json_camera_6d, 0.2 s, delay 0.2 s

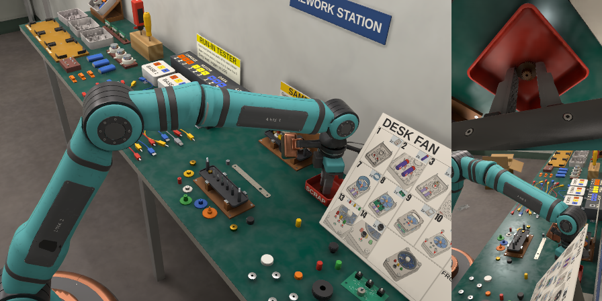R 282 101 1234, 0 80 60, 3 60 -80, 24. Camera 1639, 0 -80 -60
{"arm": {"position": [0.282, 0.101, 1.234], "rotation": [1.000, -0.015, 0.021, 0.026, 0.597, -0.802], "gripper": 0.024}}

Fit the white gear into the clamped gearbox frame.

{"arm": {"position": [0.269, 0.065, 1.208], "rotation": [1.000, -0.015, 0.020, 0.025, 0.597, -0.802], "gripper": 0.024}}
